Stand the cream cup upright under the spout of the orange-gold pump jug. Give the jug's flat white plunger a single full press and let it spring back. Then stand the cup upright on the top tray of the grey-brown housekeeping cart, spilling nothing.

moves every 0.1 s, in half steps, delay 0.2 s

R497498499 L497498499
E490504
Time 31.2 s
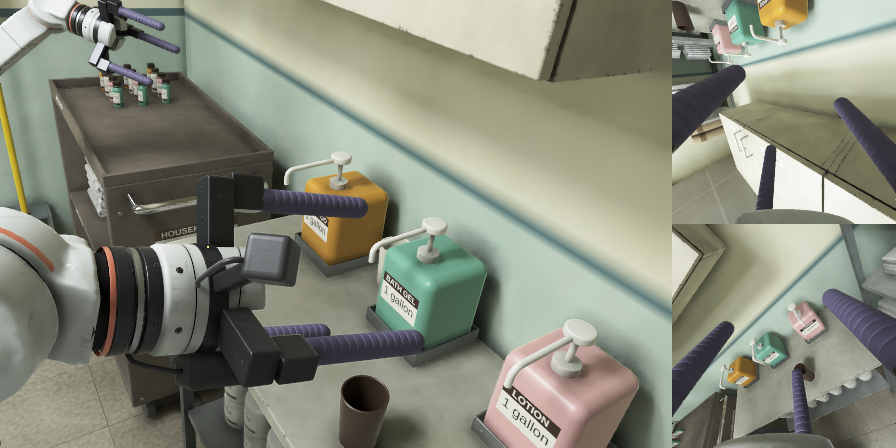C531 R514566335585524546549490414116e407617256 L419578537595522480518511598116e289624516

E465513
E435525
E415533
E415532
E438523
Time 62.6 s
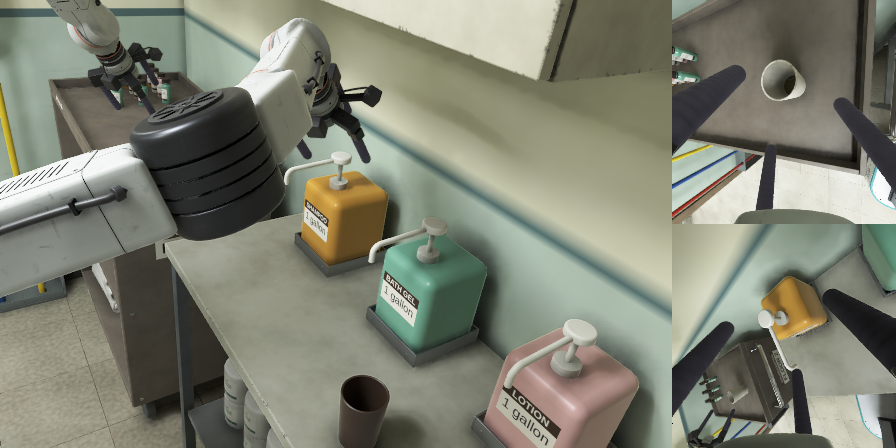C531 R512599490534575557573517434116e478551355 L388626591520583552565528430115e354502492

L500498494
hold
L499496496
hold
hold
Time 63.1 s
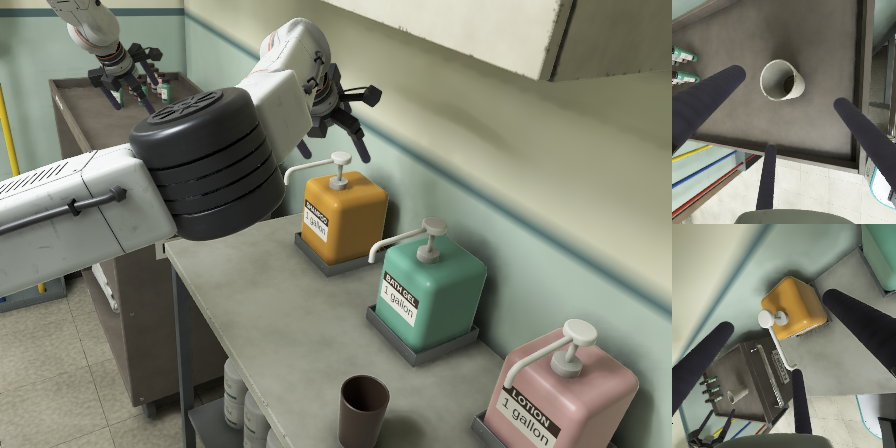C531 R512599489534574557573517434116e478551355 L388626591520583552565529430115e354502492

hold
hold
hold
hold
hold
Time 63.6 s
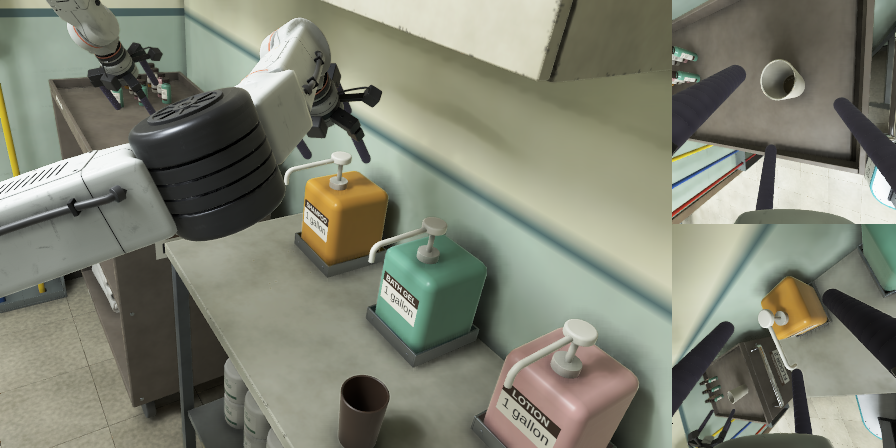C531 R512599489534574557573517434116e478551355 L388626591520583552565529430115e354502491

hold
hold
hold
hold
hold
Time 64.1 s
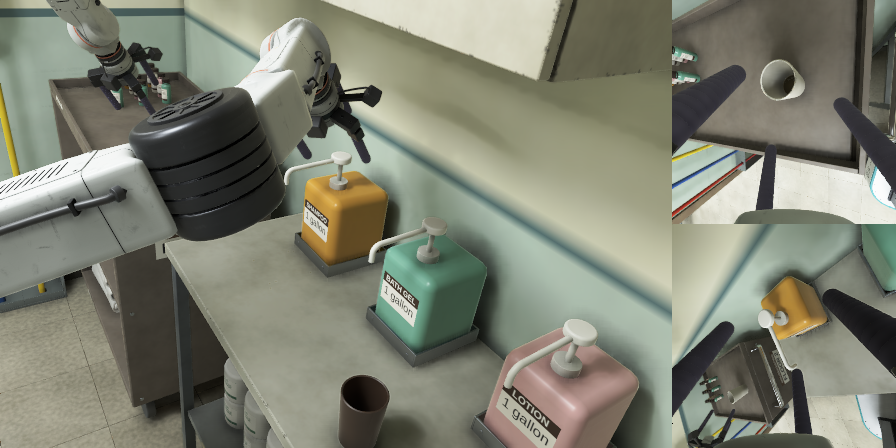C531 R512599489534574557573517434116e478551355 L388626591520583552565529430115e354502491

hold
hold
hold
hold
hold
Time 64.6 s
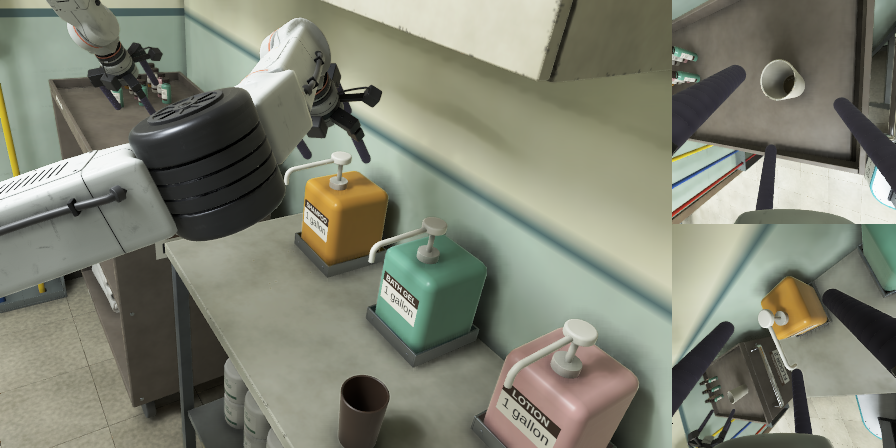C531 R512599489534574557573517434116e478551355 L388626591520583552565529430115e354502491

done
